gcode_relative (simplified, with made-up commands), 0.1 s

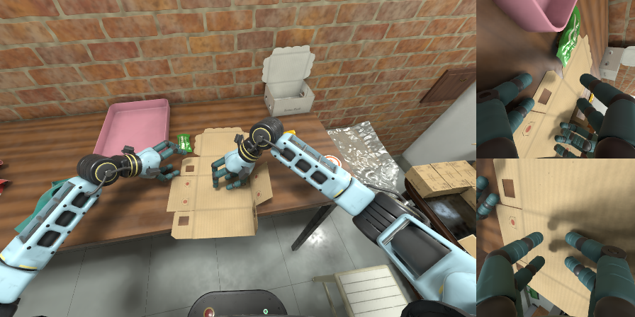R 455 33 24, -5 52 -85, 9 -84 -53, 27, tips 19 -23 131, 19 20 130, -19 20 130, -19 -23 131. L 527 184 41, 58 -55 -60, 43 -42 80, 59, tips 19 38 131, 19 -37 131, -19 -37 130, -19 38 131. Base. Head -2 52. Camera 127 -3 546, 62 -2 -78, -3 -100 0

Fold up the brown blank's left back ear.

T1 G91 G1 X0.0 Y0.0 Z0.0 A0.0 B0.0 C0.0 S30.9
T1 M100 (index) 0.0 1.0 -0.2
T2 G91 G1 X0.1 Y-2.1 Z0.3 A0.0 B0.0 C0.0 S60.2
